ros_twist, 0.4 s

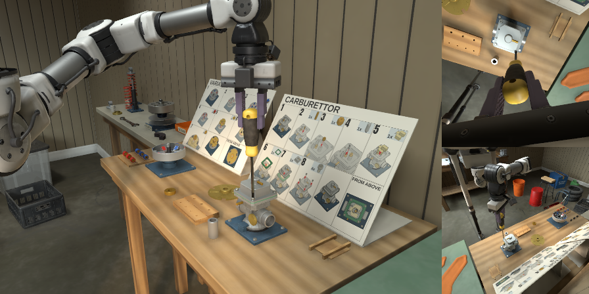R 710 -30 278, 1 0 -100, 62 -78 0, 31. Base. Camera 341 -644 462, 41 85 -32, 90 -44 -3

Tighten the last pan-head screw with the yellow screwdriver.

twist: {linear: {x: 0.002, y: 0.003, z: 0.000}, angular: {x: 0.04, y: 0.02, z: -2.09}}
gripper: {position: 0.022}
cmd_vel: {linear: {x: 0.000, y: 0.000}, angular: {z: 0.000}}
